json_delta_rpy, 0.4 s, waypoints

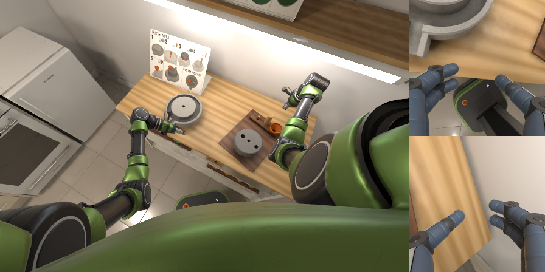R 554 -593 177, 50 -33 -80, 48 -67 57, 33, tips 0 -26 145, 12 25 146, -12 25 146. L 513 49 114, 13 -43 -89, -57 -77 29, 50, tips 0 34 146, 12 -33 146, -12 -33 146. Base. Camera 93 -14 947, 40 -8 -91, -20 -98 0

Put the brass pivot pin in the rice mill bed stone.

{"right": {"position": {"x": 39.1, "y": 60.9, "z": -8.4}, "rotation": {"roll": 11.4, "pitch": 6.8, "yaw": -13.2}, "grip": 0.27, "thumb": {"thumb_x": 0.0, "thumb_y": -0.9, "thumb_z": 0.2}, "index": {"index_x": 0.0, "index_y": 0.9, "index_z": 0.1}, "middle": {"middle_x": 0.0, "middle_y": 0.9, "middle_z": 0.1}}, "left": {"position": {"x": -0.5, "y": 0.6, "z": 0.2}, "grip": 0.40, "thumb": {"thumb_x": 0.0, "thumb_y": 0.3, "thumb_z": 0.0}, "index": {"index_x": 0.0, "index_y": -0.4, "index_z": 0.1}, "middle": {"middle_x": 0.0, "middle_y": -0.4, "middle_z": 0.1}}}
